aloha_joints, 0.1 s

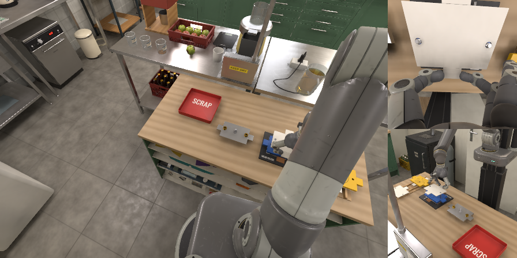R joints 5 35 -19 121 16 31 47, 480 -168 943, 0 -1 -100, -13 -99 1, 32, tips 0 -29 158, 30 116 164, 0 26 160, -30 111 167. Torso joints 874. Base. Camera 8 175 1730, 53 14 -83, 26 -97 0
[0.093, 0.616, -0.326, 2.114, 0.277, 0.539, 0.827, 0.21, 0.000, -0.029, 0.158, 0.030, 0.116, 0.164, 0.000, 0.026, 0.160, -0.030, 0.111, 0.167, 0.874, 0.000, 0.000, 0.000]

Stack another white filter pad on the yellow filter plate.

[0.059, 0.561, -0.367, 2.117, 0.226, 0.606, 0.838, 0.11, 0.000, -0.019, 0.154, 0.030, 0.113, 0.167, 0.000, 0.010, 0.153, -0.030, 0.108, 0.169, 0.874, 0.000, 0.000, 0.000]
